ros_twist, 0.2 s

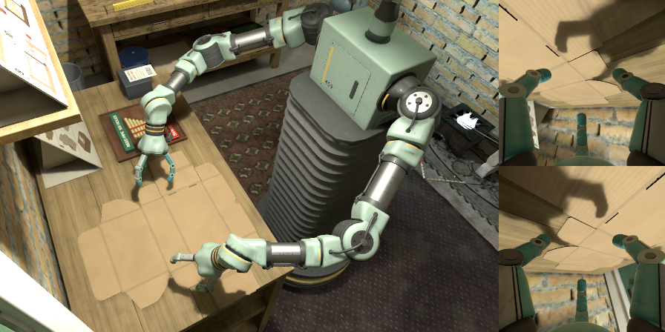R 662 -178 877, 35 40 -85, -14 92 38, 103, tips 0 -60 147, 51 30 147, -51 30 147. L 669 168 876, 34 -41 -85, 16 91 -38, 103, tips 0 60 147, 51 -30 147, -52 -30 147. Base. Camera 791 547 1860, -36 -49 -79, -86 51 7

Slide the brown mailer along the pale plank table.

right_twist: {linear: {x: -0.026, y: 0.031, z: -0.144}, angular: {x: 0.00, y: 0.00, z: 0.00}}
right_gripper: {position: 0.103}
right_thumb: {thumb_x: 0.000, thumb_y: 0.000, thumb_z: 0.000}
right_index: {index_x: 0.000, index_y: 0.000, index_z: 0.000}
right_middle: {middle_x: 0.000, middle_y: 0.000, middle_z: 0.000}
left_twist: {linear: {x: -0.027, y: -0.019, z: -0.142}, angular: {x: 0.00, y: 0.00, z: 0.00}}
left_gripper: {position: 0.103}
left_thumb: {thumb_x: 0.000, thumb_y: 0.000, thumb_z: 0.000}
left_index: {index_x: 0.000, index_y: 0.000, index_z: 0.000}
left_middle: {middle_x: 0.000, middle_y: 0.000, middle_z: 0.000}
cmd_vel: {linear: {x: 0.000, y: 0.000}, angular: {z: 0.00}}
